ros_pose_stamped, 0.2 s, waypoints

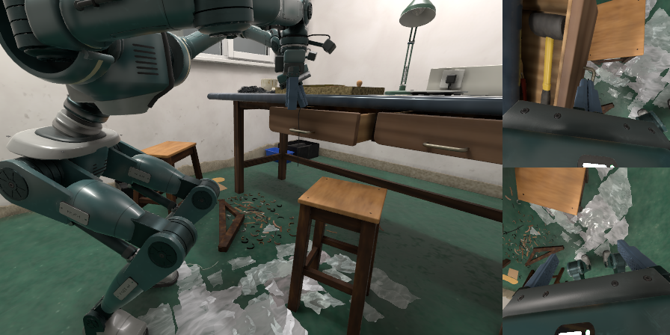R 480 5 740, 0 0 -100, 0 -100 0, 110. L 539 230 730, 40 5 -92, -67 -67 -33, 0. Camera 439 -648 768, -9 95 -31, 100 10 1
right_pose: {position: {x: 0.4802, y: 0.0052, z: 0.7396}, orientation: {x: 1.000, y: 0.000, z: 0.000, w: 0.000}}
right_gripper: {position: 0.1100}
left_pose: {position: {x: 0.5385, y: 0.2303, z: 0.7305}, orientation: {x: -0.896, y: 0.395, z: -0.176, w: 0.105}}
left_gripper: {position: 0.0003}

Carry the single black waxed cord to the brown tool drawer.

right_pose: {position: {x: 0.4803, y: 0.0052, z: 0.7393}, orientation: {x: 1.000, y: 0.000, z: 0.000, w: 0.000}}
left_pose: {position: {x: 0.5136, y: 0.2061, z: 0.7217}, orientation: {x: -0.889, y: 0.400, z: -0.202, w: 0.100}}
left_gripper: {position: 0.0000}
